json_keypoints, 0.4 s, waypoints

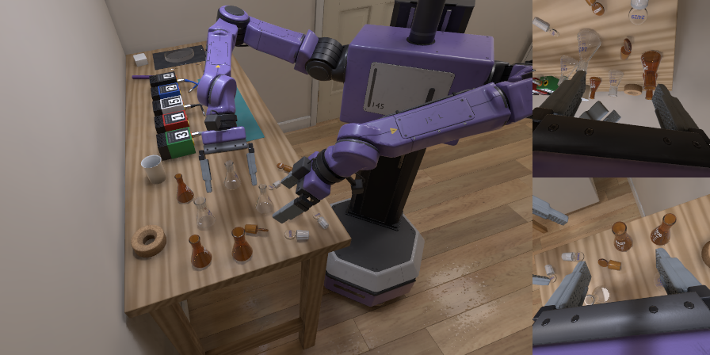R 557 -290 151, 52 38 -76, 59 -81 0, 92. L 535 -168 131, 17 -62 -76, 97 26 0, 94. Camera 958 33 647, -63 -36 -69, -45 89 -6
{"right": {"points": [494.7, -335.6, 242.3, 524.5, -245.2, 150.4, 590.3, -335.5, 150.8]}, "left": {"points": [514.3, -92.8, 222.6, 589.7, -152.9, 131.3, 479.7, -182.4, 130.9]}}

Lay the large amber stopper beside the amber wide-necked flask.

{"right": {"points": [494.7, -335.8, 242.1, 524.6, -245.5, 150.1, 590.3, -335.8, 150.5]}, "left": {"points": [510.1, -76.4, 250.6, 585.0, -136.2, 158.6, 475.0, -165.6, 158.7]}}
